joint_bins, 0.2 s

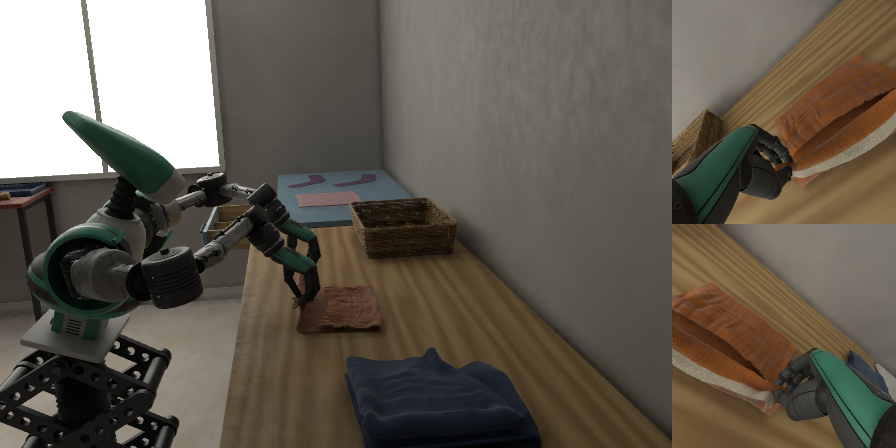R joints 120 48 -90 120 64 -85 76, 551 -112 864, 0 -1 -100, 100 -7 0, 0, tips 18 45 122, 24 59 126, 4 55 124, -13 52 121, -27 54 109. L joints 122 53 -92 119 68 -77 65, 561 130 865, -1 1 -100, -100 6 1, 0, tips 16 -44 121, 22 -60 125, 4 -60 125, -12 -54 122, -28 -56 109. Torso joints 100. Base. Camera 551 -1540 1393, 6 97 -24, 100 -7 -4

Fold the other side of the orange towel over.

126 125 129 117 127 132 121 0 128 128 128 128 128 128 128 127 128 128 128 128 128 127 128 126 121 129 115 128 131 122 0 128 128 128 128 128 128 128 128 128 128 128 128 128 128 128 128 128 128 128
